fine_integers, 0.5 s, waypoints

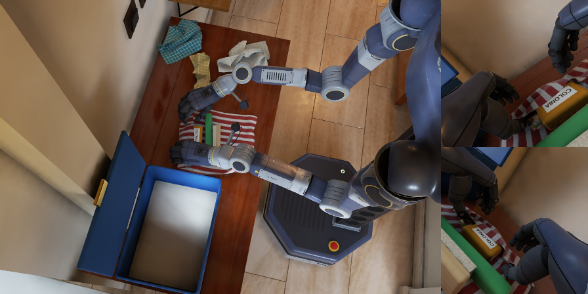R 608 -18 26, 33 33 -88, 72 52 46, 35, tips 16 22 125, 21 72 125, 4 72 125, -12 73 122, -28 75 110. L 603 109 26, 46 -5 -89, -89 -3 -46, 35, tips 15 -22 124, 21 -72 126, 4 -72 125, -12 -73 122, -28 -75 109. Base. Camera 402 538 1233, 7 -37 -93, -97 -23 2
60847,-1752,2645,13021,26061,6883,3509,1578,2194,12483,2098,7204,12549,424,7204,12503,-1225,7336,12181,-2777,7465,10954,60293,10933,2639,-19909,19562,-5371,3541,1485,-2152,12434,2084,-7171,12568,420,-7215,12549,-1245,-7298,12182,-2792,-7518,10877,0,0,0

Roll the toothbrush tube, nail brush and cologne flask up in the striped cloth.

63791,-2095,2596,12975,26218,6623,3760,1329,1954,12397,2094,7282,12523,425,7126,12559,-1227,7325,12181,-2770,7451,10954,63563,11036,2544,-19975,19625,-5200,3578,1471,-2106,12446,2081,-7188,12571,420,-7188,12556,-1248,-7327,12184,-2791,-7502,10877,-4,24,0
